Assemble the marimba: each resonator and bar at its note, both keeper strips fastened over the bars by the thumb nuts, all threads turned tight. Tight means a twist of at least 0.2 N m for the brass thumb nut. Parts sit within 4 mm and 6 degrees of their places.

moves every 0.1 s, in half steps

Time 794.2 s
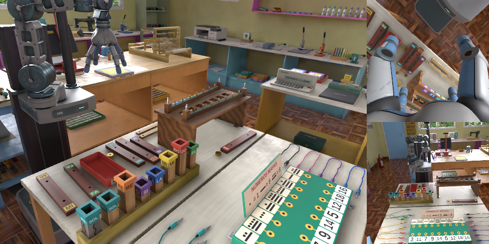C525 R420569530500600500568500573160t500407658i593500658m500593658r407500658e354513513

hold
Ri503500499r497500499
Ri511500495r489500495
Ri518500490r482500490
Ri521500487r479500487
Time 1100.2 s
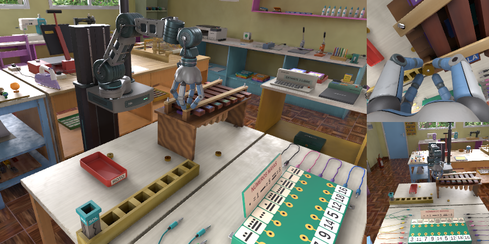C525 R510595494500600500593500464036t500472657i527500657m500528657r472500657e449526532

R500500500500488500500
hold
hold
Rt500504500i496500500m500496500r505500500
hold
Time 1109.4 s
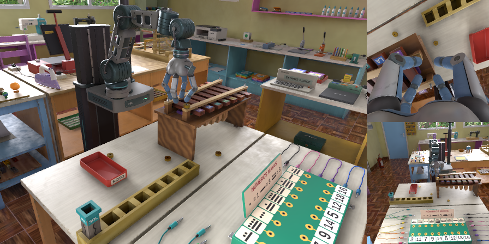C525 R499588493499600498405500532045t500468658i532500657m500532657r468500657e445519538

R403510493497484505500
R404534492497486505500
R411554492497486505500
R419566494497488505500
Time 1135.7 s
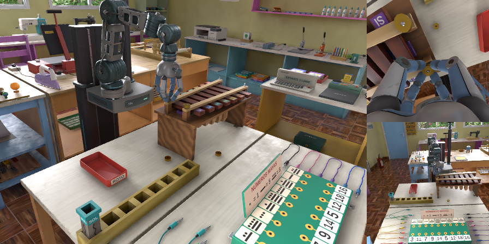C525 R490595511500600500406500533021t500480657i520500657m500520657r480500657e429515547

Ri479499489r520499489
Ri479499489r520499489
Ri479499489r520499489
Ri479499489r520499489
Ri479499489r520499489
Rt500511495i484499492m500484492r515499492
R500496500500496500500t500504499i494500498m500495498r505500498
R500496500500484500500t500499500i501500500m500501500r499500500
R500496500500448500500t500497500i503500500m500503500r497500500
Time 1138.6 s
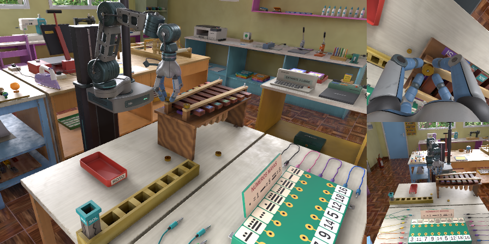C525 R490595511500600500574500567036t500473658i527500657m500528657r473500657e427517544

R500500500500384500500
R500500500500384500500
R500500500500386500500
R500500500500386500500
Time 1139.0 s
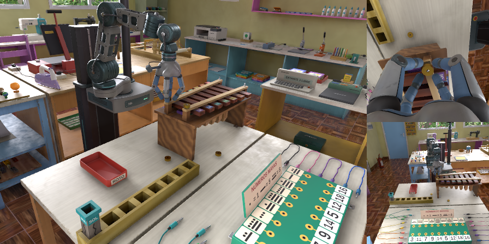C525 R490595511500600500500500600036t500473658i527500657m500528657r473500657e427517544

R500500500500386500500
R500500500498386499500
R500498500498392499500e494506499
R500498500500430500500
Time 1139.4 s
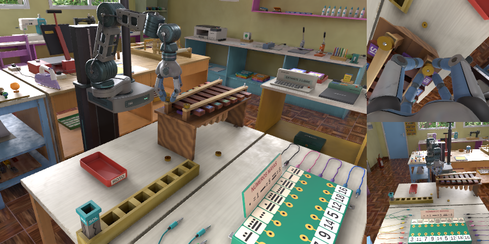C525 R490594511500600500429500571036t500473658i527500657m500528657r473500657e427517544

R499500502500474500500
hold
R500500500
hold
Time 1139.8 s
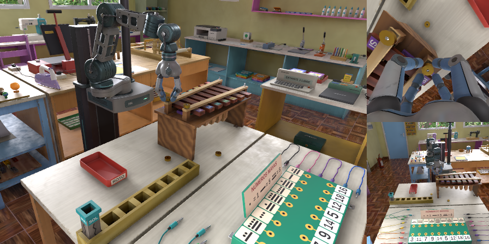C525 R490594511500600500426500567036t500473658i527500657m500528657r473500657e427518544

R500500500500502500500t500505500i495500500m500496500r504500500
R500500500500508500500
R500500500500534500500t500506500i495500500m500496500r504500500
R500500500500574500500t500506500i495500500m500496500r504500500
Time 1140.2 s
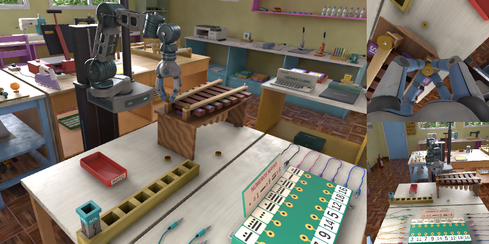C525 R490595511500600500439500579026t500478658i522500658m500524657r477500657e427518544

R500500500500602500500t500503500i495500500m500496501r504500501
R500500500500614500500t500500499i500500499m500496500r504500500
R499500502500616500500t500505498i495500498m500497499r503500499
R500502500502614501500t500510495i487500493m500490494r511500494
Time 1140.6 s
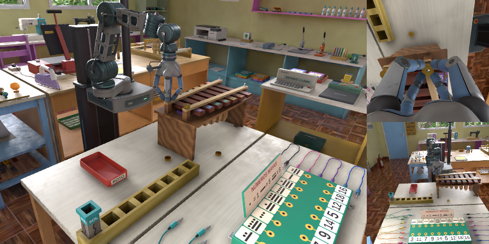C525 R490595511500600500516500599023t500479658i521500658m500522658r479500658e427517544

R500500500502614501500t500515493i479500489m500483490r518500489
R500500500500614500500t500516492i478500488m500480489r521500488
R502498501500616500500t500515493i479500489m500481490r520500489
R502498501500616500500r519500490e499504497
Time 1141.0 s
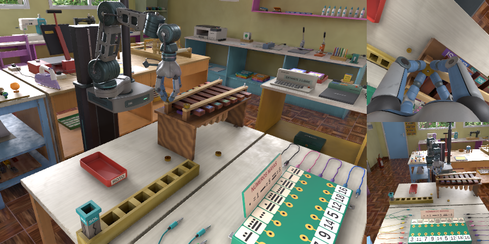C525 R490595511500600500584500555021t500481657i520500657m500521656r480500657e427516544

R500498500500614500500
R500498500500614500500
R500498500500616500500
R500498500500616500500
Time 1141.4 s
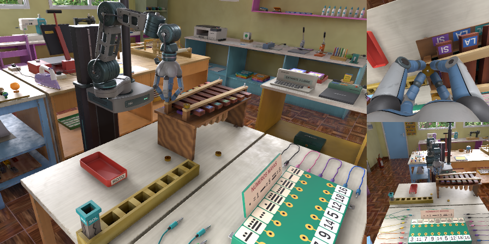C525 R490595511500600500597500475021t500481657i520500657m500521656r480500657e427517544

R500498500500614500500
R500498500500614500500
R500498500498616499500
R500498500498616499500
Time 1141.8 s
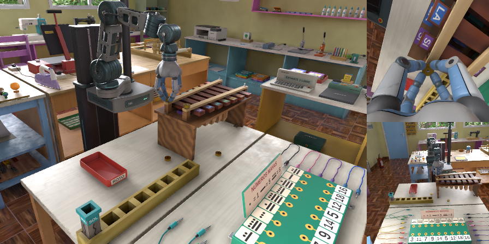C525 R490595511500600500546500411021t500481657i520500657m500521656r480500657e428516545

R500498500500614500500
R501498498500614500500e499502497
R498498499500616500500
R498498499501616498500
